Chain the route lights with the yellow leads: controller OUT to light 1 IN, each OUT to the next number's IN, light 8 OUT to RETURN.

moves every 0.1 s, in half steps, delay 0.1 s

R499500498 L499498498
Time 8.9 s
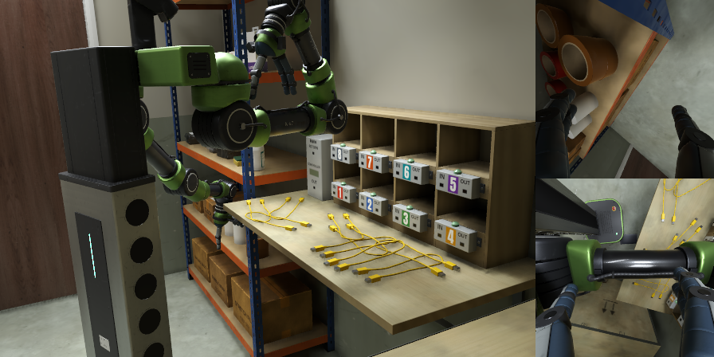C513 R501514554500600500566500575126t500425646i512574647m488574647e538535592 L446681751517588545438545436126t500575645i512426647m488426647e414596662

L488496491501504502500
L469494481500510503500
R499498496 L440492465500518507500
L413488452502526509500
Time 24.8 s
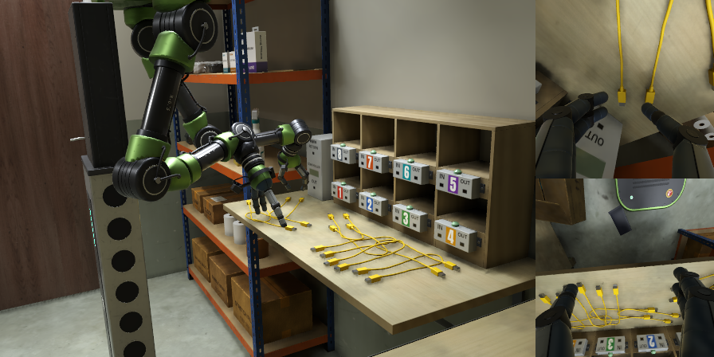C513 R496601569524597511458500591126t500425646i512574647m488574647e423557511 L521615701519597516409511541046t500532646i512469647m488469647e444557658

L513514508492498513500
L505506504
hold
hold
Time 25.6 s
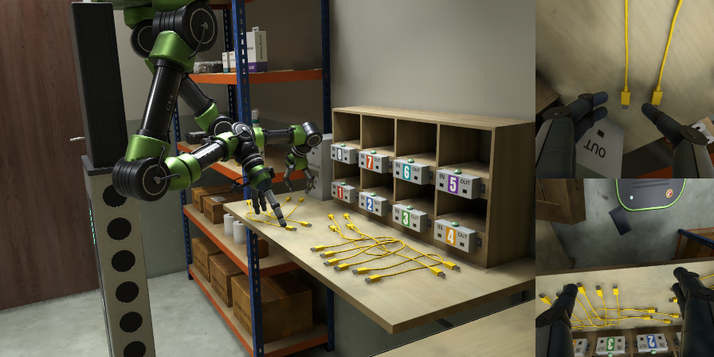C513 R496601569524597511458500591126t500425646i512574647m488574647e423557511 L525618702510599512408504539046t500532646i512469647m488469647e454551662

L500524507499490498500
L502534509499488498500t500494500i500505500m500505500
L500536507499490498500t500494500i500505500m500505500
L501534504t500494500i500505500m500505500
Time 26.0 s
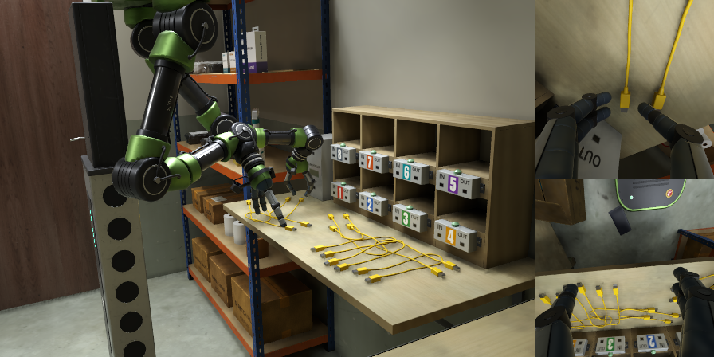C513 R496601569524597511458500591126t500425646i512574647m488574647e423557511 L525623703510599512406505534035t500526646i512474647m488474647e456549663

L498530501t500494500i500505500m500505500
L500520500t500494500i500505500m500505500
L497512500t500494500i500505500m500505500
Lt500494500i500505500m500505500
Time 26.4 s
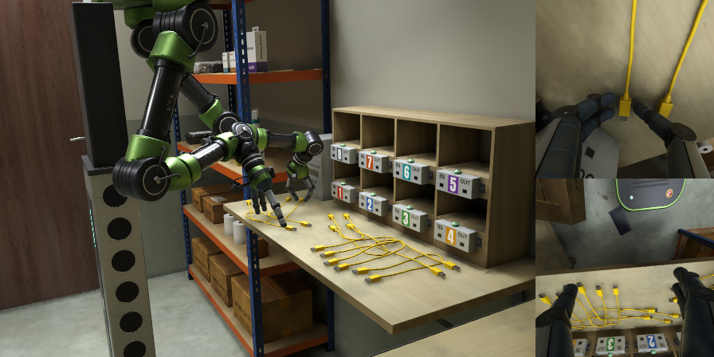C513 R496601569524597511458500591126t500425646i512574647m488574647e423557511 L525628704509599512406505532022t500519646i512480647m488480647e458547664

Lt500495500i500505500m500505500
Lt500494500i500505500m500505500
Lt500499500i500505500m500502500
L499502498t500493497i500505498m500505498
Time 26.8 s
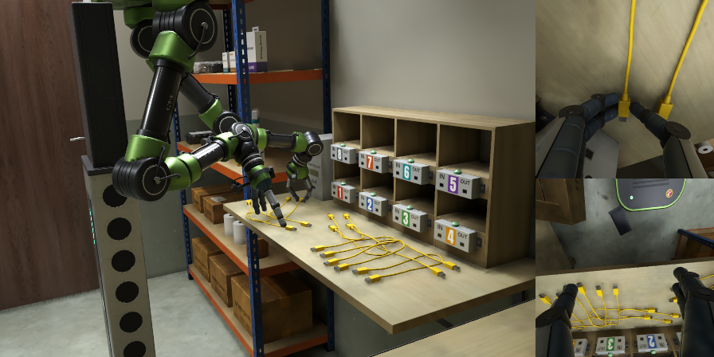C513 R496601569524597511458500591126t500425646i512574647m488574647e423557511 L525628704509599512406505532014t500515646i512484647m488484647e458547664

Lt500482491i500514494m500514494
Lt500472483i500521489m500522489
Lt500471482i500523488m500524488
Lt500472484
